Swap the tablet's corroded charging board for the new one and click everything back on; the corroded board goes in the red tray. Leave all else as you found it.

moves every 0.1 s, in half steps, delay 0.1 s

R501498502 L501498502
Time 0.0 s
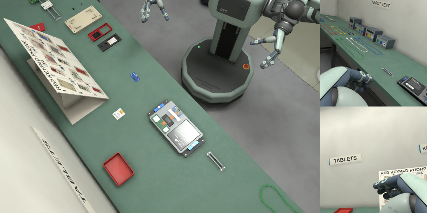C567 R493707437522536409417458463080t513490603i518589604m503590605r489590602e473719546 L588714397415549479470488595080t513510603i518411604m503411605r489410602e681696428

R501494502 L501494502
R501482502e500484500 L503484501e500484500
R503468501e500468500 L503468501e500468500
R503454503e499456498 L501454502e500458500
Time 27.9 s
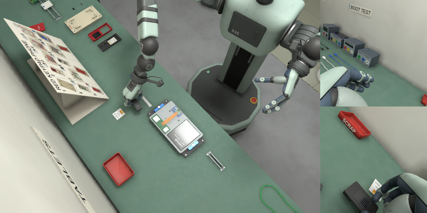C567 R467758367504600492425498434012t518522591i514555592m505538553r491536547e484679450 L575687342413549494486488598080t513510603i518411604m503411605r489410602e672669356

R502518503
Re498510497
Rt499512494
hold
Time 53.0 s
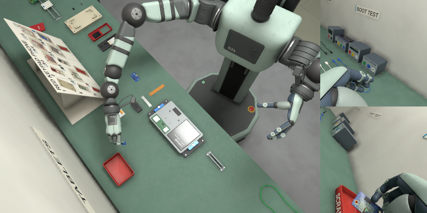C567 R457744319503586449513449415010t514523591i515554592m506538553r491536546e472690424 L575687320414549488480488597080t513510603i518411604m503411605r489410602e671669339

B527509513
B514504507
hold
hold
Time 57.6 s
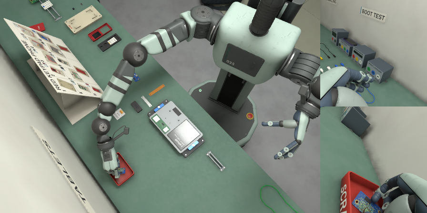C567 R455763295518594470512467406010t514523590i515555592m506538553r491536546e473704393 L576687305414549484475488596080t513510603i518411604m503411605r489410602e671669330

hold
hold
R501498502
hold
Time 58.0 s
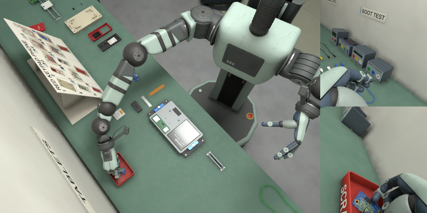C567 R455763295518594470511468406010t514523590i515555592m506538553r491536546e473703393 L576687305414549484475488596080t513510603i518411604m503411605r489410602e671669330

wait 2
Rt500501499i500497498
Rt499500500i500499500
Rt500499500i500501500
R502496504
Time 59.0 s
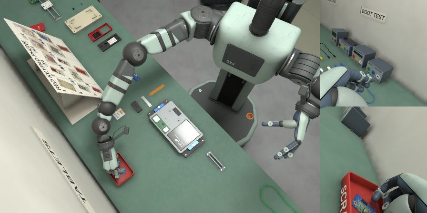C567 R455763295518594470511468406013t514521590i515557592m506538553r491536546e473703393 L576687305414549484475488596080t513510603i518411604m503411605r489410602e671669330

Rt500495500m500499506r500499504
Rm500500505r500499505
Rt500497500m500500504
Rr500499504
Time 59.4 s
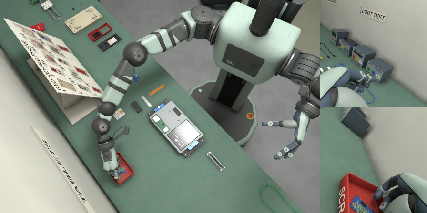C567 R455763295518594470511468406020t514516590i514562591m506536560r491535551e473703393 L576687305414549484475488596080t513510603i518411604m503411605r489410602e671669330

R502498504
R502494504t500499501
R501490502
R501484502t500500501
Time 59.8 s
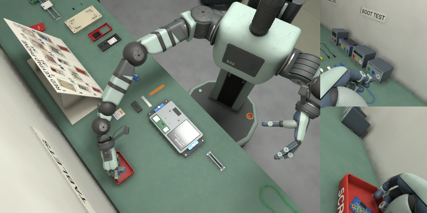C567 R455763295518594470512468406021t514515590i514562591m506536562r492534555e473703393 L576687305414549484475488596080t513510603i518411604m503411605r489410602e671669330

R501484502t500502500
hold
hold
hold
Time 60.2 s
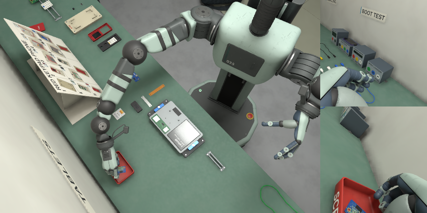C567 R455760295518594470511468406020t514516591i514562591m506536562r491534555e473701393 L576687305414549484475488596080t513510603i518411604m503411605r489410602e671669330

R501486502t500501500
R502472504500502500500
R504456507500506500500
R506450513499510498500
R511452535499522498500
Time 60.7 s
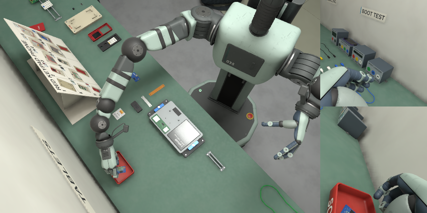C567 R455755295517594470510468406019t514517591i514562591m506536562r491534555e473697395 L576687305414549484475488596080t513510603i518411604m503411605r489410602e671669330

R517462561500532496500
R522472583500542496500
R528482600502550495500
R534490608501554493500e490468606
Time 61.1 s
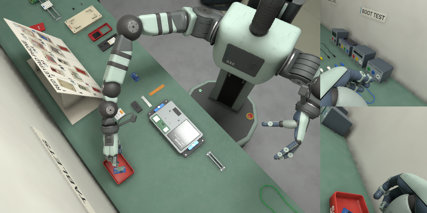C567 R457747306512593466487467406019t514517591i514562591m506536562r491534555e469683411 L576687305414549484475488596080t513510603i518411604m503411605r489410602e671669330

R537494609499556494500e495482597
R532494605502552495500e500486580
R530492599502546495500
R527494589501538497500
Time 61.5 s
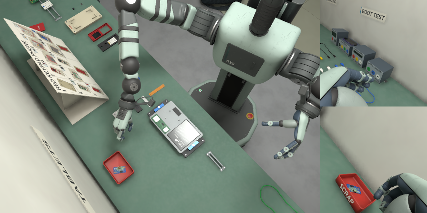C567 R463745329501593463450468419019t514517591i514562591m506536562r491534555e468677432 L576687305414549484475488596080t513510603i518411604m503411605r489410602e671669330

R523494573501526497500
R514496551501516497500
R507500523
hold
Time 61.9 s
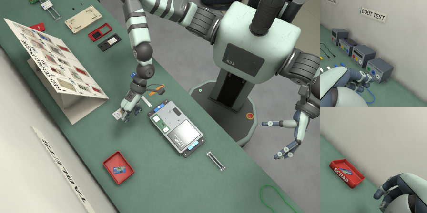C567 R467744345495593463434469432019t514517591i514562591m506536562r491534555e469676442 L576687305414549484475488596080t513510603i518411604m503411605r489410602e671669330

hold
hold
hold
B499500500
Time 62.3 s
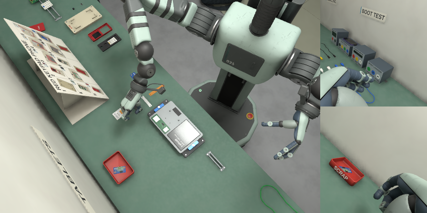C567 R467744346495593464433470432019t514517591i514562591m506536562r491534555e470676442 L576687305414549484475488596080t513510603i518411604m503411605r489410602e671669330

R501498502 B491498496
B477495489
B462492481
B451490476
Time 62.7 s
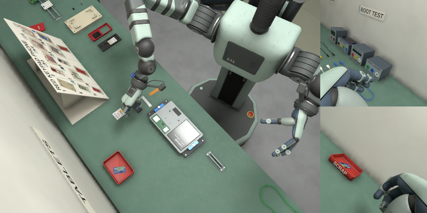C567 R467745353495593464432471433019t514517591i514562591m506536562r491534555e471676447 L576688310414549486477488597080t513510603i518411604m503411605r489410602e671669333

B446490474
B447490475
B456492478
B469494485
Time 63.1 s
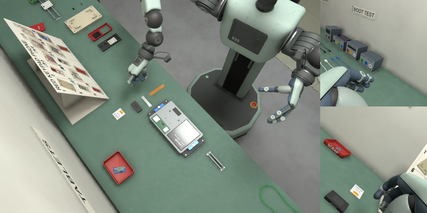C567 R472743386492593464427470439019t514517591i514562591m506536562r491534555e482676477 L577686335413548492485489598080t513510603i518411604m503411605r489410602e673669348

B485497493
hold
hold
hold
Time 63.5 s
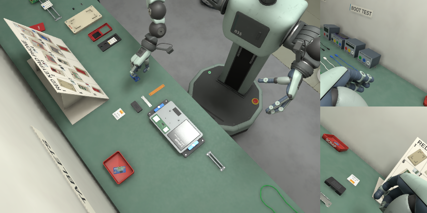C567 R473744393491593464426470440019t514517591i514562591m506536562r491534555e487676488 L577687340413549494486488598080t513510603i518411604m503411605r489410602e674669354

hold
hold
hold
hold
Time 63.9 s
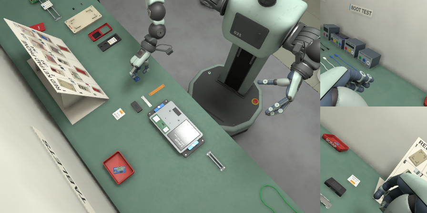C567 R473744393491593464426470440019t514517591i514562591m506536562r491534555e487676487 L577687340413549494487488598080t513510603i518411604m503411605r489410602e674669353

hold
hold
R492508517504500495500
R483520533510500489500
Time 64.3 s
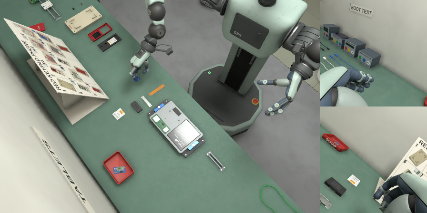C567 R473744393492593465426470440019t514517591i514562591m506536562r491534555e487676487 L577687339413549494486488598080t513510603i518411604m503411605r489410602e674669354

R474536541518500481500
R471550543527500475500
R476556530527500475500
R488558518520500480500
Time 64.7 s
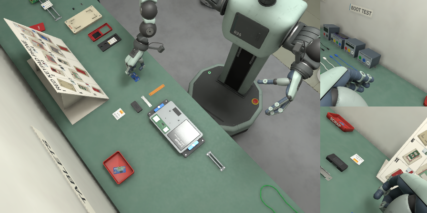C567 R467753402506598479423491437019t514517591i514562591m506536562r491534555e486679491 L577687340413549494487488598080t513510603i518411604m503411605r489410602e674669354

R496550508511500488500
R501536504
R501518502502500499500
hold
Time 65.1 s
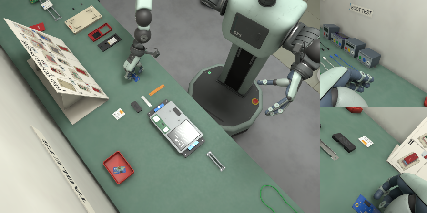C567 R466763403514598486422502437019t514517591i514562591m506536562r491534555e485680487 L577687340413549494486488598080t513510603i518411604m503411605r489410602e674669354

R503498501
hold
hold
R497500502498496501500
R492500503498492501500
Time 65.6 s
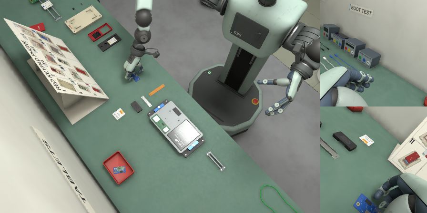C567 R466763403514598487423502437019t514517591i514562591m506536562r491534555e484680486 L577687340413549494486488598080t513510603i518411604m503411605r489410602e674669354

R494504502
R498506501
R501508502
R501508502
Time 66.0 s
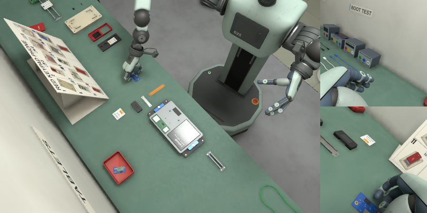C567 R465764403514598487425502434019t514517591i514562591m506536562r491534555e484681487 L577687340413549494486488598080t513510603i518411604m503411605r489410602e674669354

R501508502
R501508502
hold
R501498502
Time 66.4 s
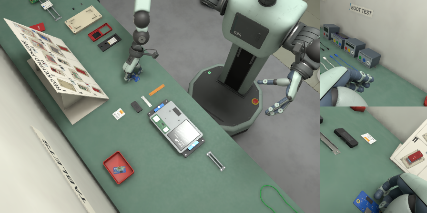C567 R465766403514598486425501434019t514517591i514561591m506536562r491534555e484682487 L577687340413549494486488598080t513510603i518411604m503411605r489410602e674669354

hold
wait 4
Rt500502500i500498501
Rt500505500i500495500
Rt501505500
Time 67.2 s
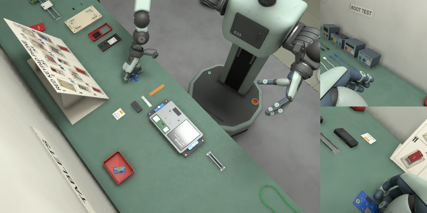C567 R465766403514598487425502434019t514517591i514561591m506536562r491534555e484682487 L577687340413549494486488598080t513510603i518411604m503411605r489410602e674669354

Ri501495500
Ri501495500
Rt500502500i501495500
R503500501t499499499i500499499
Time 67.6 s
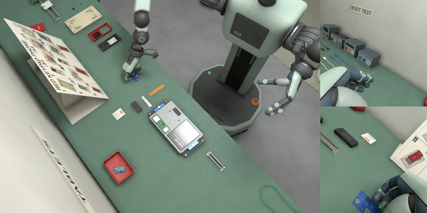C567 R465766403514598487425502434012t515522591i515556592m506536562r491534555e484682487 L577687340413549494486488598080t513510603i518411604m503411605r489410602e674669354

Rt499502498i500497498m500500498r500500498
R503502501t500503498m500500497
Rt501505498i501495498r500500497
R501502502m500500497
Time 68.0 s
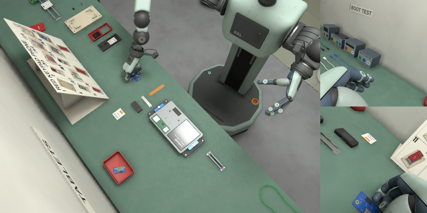C567 R465766403514598487425502434012t514521590i514556591m506536561r492534554e484682486 L577687340413549494486488598080t513510603i518411604m503411605r489410602e674669354

Rt500504499m500500497r500500498
Rr500500498
Rm500500497r500500498
hold
